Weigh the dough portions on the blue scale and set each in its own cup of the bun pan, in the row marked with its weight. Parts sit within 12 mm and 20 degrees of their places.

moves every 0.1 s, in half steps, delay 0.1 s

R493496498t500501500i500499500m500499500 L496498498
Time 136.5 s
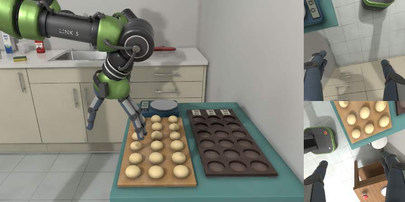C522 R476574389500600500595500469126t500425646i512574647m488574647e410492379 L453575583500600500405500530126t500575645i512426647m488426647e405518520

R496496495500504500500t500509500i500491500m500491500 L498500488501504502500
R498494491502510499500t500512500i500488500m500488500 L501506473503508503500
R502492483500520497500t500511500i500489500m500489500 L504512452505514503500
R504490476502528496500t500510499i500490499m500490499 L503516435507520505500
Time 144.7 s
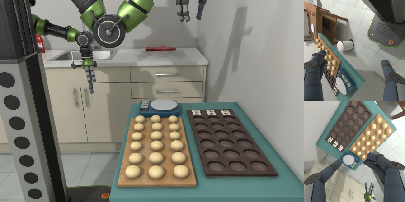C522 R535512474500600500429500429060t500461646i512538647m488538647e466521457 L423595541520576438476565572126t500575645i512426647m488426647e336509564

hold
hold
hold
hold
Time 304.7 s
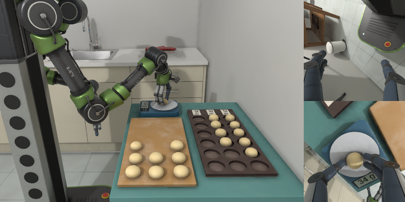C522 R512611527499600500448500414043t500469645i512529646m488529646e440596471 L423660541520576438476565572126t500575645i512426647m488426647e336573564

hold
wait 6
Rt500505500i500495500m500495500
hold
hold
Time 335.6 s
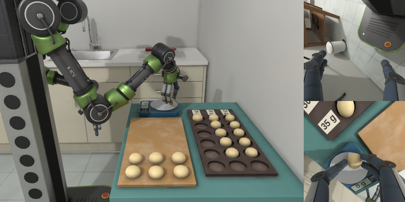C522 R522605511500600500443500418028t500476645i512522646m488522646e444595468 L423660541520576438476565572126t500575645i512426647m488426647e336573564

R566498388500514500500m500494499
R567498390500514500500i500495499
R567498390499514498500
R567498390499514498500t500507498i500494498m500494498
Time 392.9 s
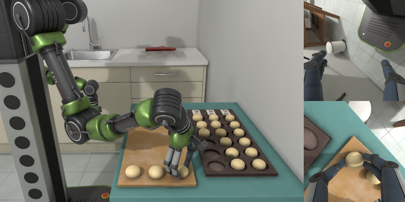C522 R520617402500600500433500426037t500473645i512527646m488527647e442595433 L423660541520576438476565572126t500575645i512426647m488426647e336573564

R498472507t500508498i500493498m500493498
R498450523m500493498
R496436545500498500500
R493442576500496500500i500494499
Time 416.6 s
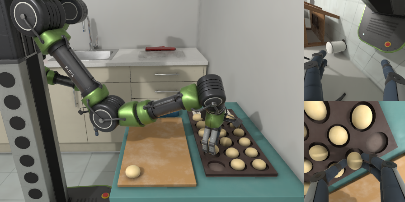C522 R550616429499600501449500414031t500475644i512523646m488523645e462586438 L423660541520576438476565572126t500575645i512426647m488426647e336573564

R498502501499500498500
hold
hold
hold
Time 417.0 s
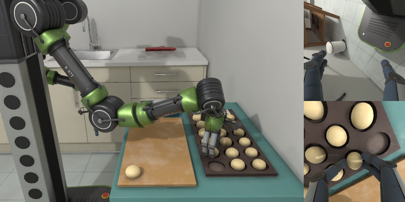C522 R550618429500600500449500414031t500475644i512523646m488523645e462587438 L423660541520576438476565572126t500575645i512426647m488426647e336573564

hold
hold
R497496503
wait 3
Rt500505499i500495499m500497500
R497496500t500502500i500498500m500499500
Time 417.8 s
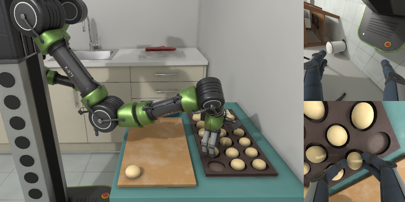C522 R549618429500600500449500414031t500475644i512523646m488523645e461587438 L423660541520576438476565572126t500575645i512426647m488426647e336573564

R497494500t500499500i500501500m500501500
R497490500t500498500i500502500m500502500
R497480500t500497500i500503500m500503500
R493466498t500495500i500507500m500506500
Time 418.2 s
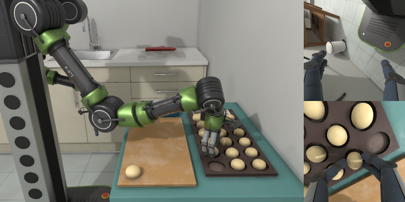C522 R549617429500600500449500414033t500474645i512525646m488524646e461587438 L423660541520576438476565572126t500575645i512426647m488426647e336573564

R476448494500506500500t500488500i500513500m500512500
R456440485500512500500t500489501m500511501
R431450474500518500500m500509501
R415466467500522500500
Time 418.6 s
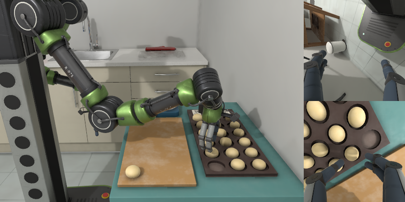C522 R546609428500600500446500416053t500464645i512535647m488534646e461587437 L423660541520576438476565572126t500575645i512426647m488426647e336573564

R401484463500526500500t500498500
R393492459500530503500
R392498457500530503500
R390498459500530503500
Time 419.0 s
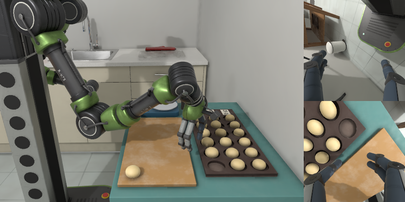C522 R527605420500600500432500427060t500460646i512538646m488538647e446595437 L423660541520576438476565572126t500575645i512426647m488426647e336573564

R390500459500530500500
R390500459500530500500
R392500457500530500500
R393500459500528503500
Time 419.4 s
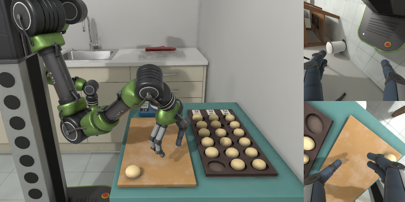C522 R507605412501600500419501441061t500460645i512538646m488538647e431599440 L423660541520576438476565572126t500575645i512426647m488426647e336573564

R399502460500528503500
R408506465500524503500
R429510474498520501500
R451512481498514501500
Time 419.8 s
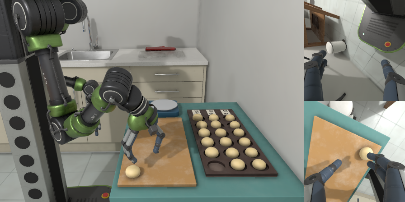C522 R489605405500600501410500455061t500460645i512538646m488538647e421601444 L423660541520576438476565572126t500575645i512426647m488426647e336573564

R473512489
R488510495
hold
hold
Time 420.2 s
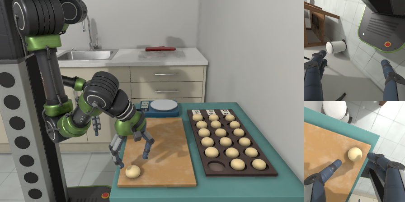C522 R484608403500600500408500460061t500460645i512538646m488538647e419602446 L423660541520576438476565572126t500575645i512426647m488426647e336573564

hold
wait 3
R501502502
hold
hold
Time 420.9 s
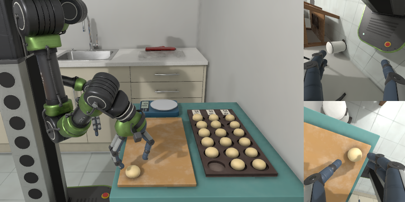C522 R484608403500600500409500460061t500460645i512538646m488538647e419602446 L423660541520576438476565572126t500575645i512426647m488426647e336573564

hold
R499514498t500504500i500496500m500496500
R499528498t500505500i500495500m500495500
R499538498t500505500m500495500
R500538500t500505500i500495500m500495500
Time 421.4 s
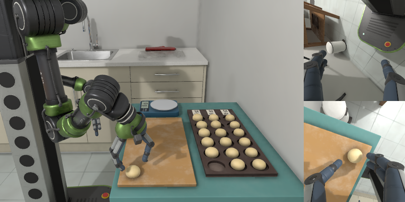C522 R484611403500600500409500460054t500464646i512535646m488535647e417602448 L423660541520576438476565572126t500575645i512426647m488426647e336573564

R500530500t500501500i500499500m500499500
R498520501t500505499i500496499m500496499
R498510501t500502500i500499500m500499500
Rt500505499i500497499m500496499
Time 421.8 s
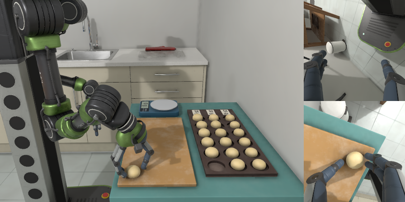C522 R484617403500600500409500460047t500468645i512531646m488531646e415602450 L423660541520576438476565572126t500575645i512426647m488426647e336573564

Rt500501500i500499500m500499500
Rt500504500i500497500m500496500
Rt500499501i500500501m500500501
Rt500503501i500497501m500497501
Rt500504500i500496500m500495500
Rt500505500i500495500
Rt500501500i500499500m500499500
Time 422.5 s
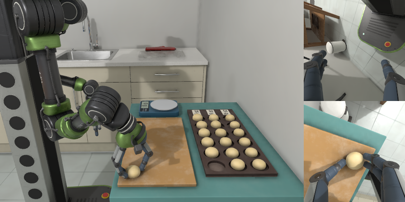C522 R484617403500600500409500460038t500472646i512527647m488527647e415602450 L423660541520576438476565572126t500575645i512426647m488426647e336573564

Rt500504499i500498500m500497499
Rt500508498i500495499m500494499
R500496500t500510497i500494498m500492498
R501486502i500493498
R502472506t500509498m500491498
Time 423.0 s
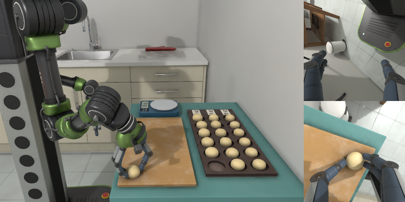C522 R484616403500600500408500460035t500474645i512527646m488527647e415602449 L423660541520576438476565572126t500575645i512426647m488426647e336573564

R505450522500498500500i500493499
R509436545500494500500
R516442575500490500500
R522462601500486500500
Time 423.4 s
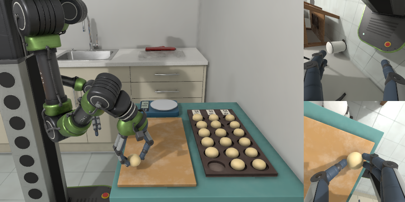C522 R486606410500600500410500457033t500475645i512525647m488526647e418602448 L423660541520576438476565572126t500575645i512426647m488426647e336573564

R525482617502484499500
R527492623502482499500
R527498623503482500500
R529500622503482500500
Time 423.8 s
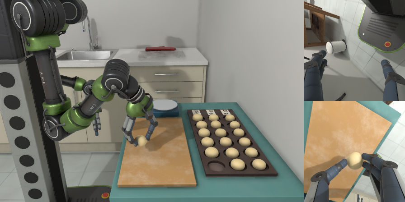C522 R490604429500600499414500449032t500476645i512525646m488525647e416602451 L423660541520576438476565572126t500575645i512426647m488426647e336573564

R527500623502482499500
R527500623502482499500t500508498i500493498m500492498
R527500623500482500500
R530500623502482499500
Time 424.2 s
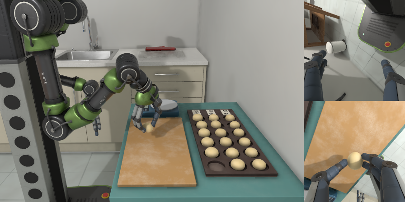C522 R495604451500600499421500439031t500476645i512524646m488524647e415602452 L423660541520576438476565572126t500575645i512426647m488426647e336573564

R530500623502482499500
R530500623503484500500
R527500623503482500500
R527500623502482499500
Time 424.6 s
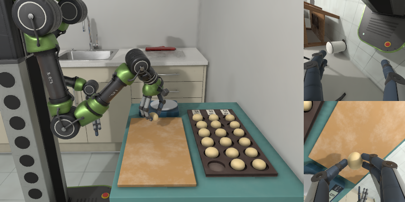C522 R501604477500600500429499430030t500477645i512524646m488524647e422602455 L423660541520576438476565572126t500575645i512426647m488426647e336573564

R527500623502482499500
R529498622502482499500
R529498622502482499500
R529500622502484499500
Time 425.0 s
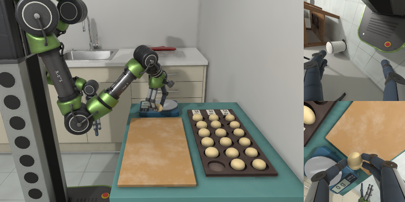C522 R506604499500600499437500422030t500477645i512524646m488524647e431600461 L423660541520576438476565572126t500575645i512426647m488426647e336573564

R527502620503484500500
R525506614503484500500
R521514594502486499500
R517524574502488499500
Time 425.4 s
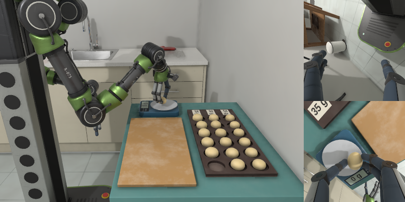C522 R511605521500600500446500416030t500477645i512524646m488524647e439597469 L423660542520576438476565572126t500575645i512426647m488426647e336573564

R509528545
R504524520
R499514506
hold
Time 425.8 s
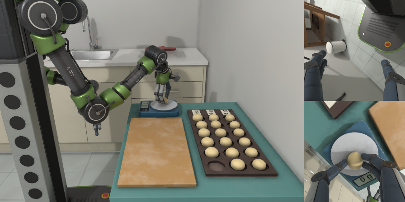C522 R512610527500600500448500415030t500477645i512524646m488524647e440596471 L423660542520576438476565572126t500575645i512426647m488426647e336573564

R499500498
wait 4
R497498497
hold
hold
hold
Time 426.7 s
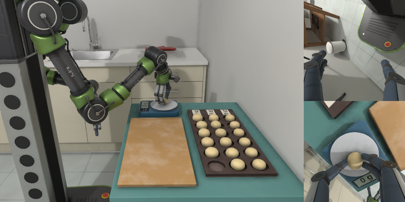C522 R512610526500600500448500415030t500477645i512524646m488524647e439596471 L423660541520576438476565572126t500575645i512426647m488426647e336573564

R499502498t500504499i500497499m500496499
Rt500501500i500499500m500499500
R499502498t500498500i500502500m500502500
Rt500497500i500503500m500503500
Rt500496500i500504500m500504500
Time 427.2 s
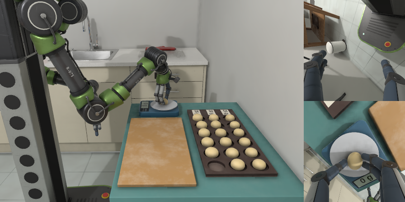C522 R512610526500600500448500415032t500475645i512525646m488525647e439596471 L423660541520576438476565572126t500575645i512426647m488426647e336573564

R499498498t500494500i500506500m500505500
Ri500504500
hold
Rt500498500
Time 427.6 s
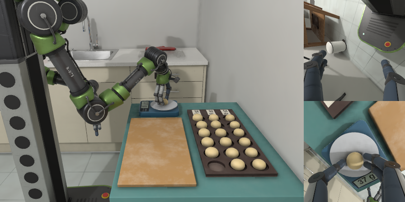C522 R512610526500600500448500415043t500470645i512530646m488530647e439596471 L423660541520576438476565572126t500575645i512426647m488426647e336573564

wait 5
R499498498
hold
hold
Rt500505500i500496500m500495500
hold
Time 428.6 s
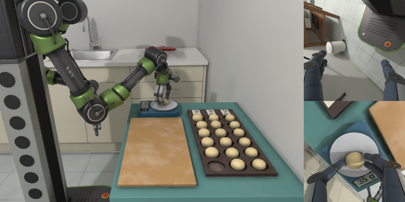C522 R512610526500600500448500415045t500468645i512530646m488531647e439596471 L423660541520576438476565572126t500575645i512426647m488426647e336573564

Ri500496500m500494500
Rt500499500i500496500m500499499
Rt500499500i500496500
Ri500496500
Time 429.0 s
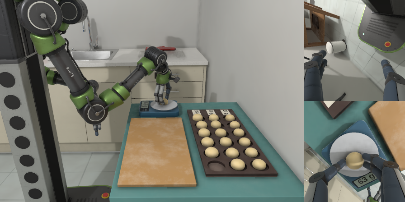C522 R512610526500600500448500415039t500470645i512526646m488527646e439596471 L423660541520576438476565572126t500575645i512426647m488426647e336573564

Rt500502500i500501500m500499500
Rt500506499i500498500m500497500
Rt500505499i500499500
Ri500497499
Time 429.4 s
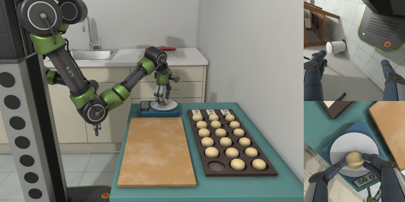C522 R512610526500600500448500415037t500472645i512526647m488527646e439596471 L423660541520576438476565572126t500575645i512426647m488426647e336573564

R500494497t500504499i500496499m500496499
R502482490t500505499i500495499m500495499
R508474470
R518470441t500506499i500495499m500495499
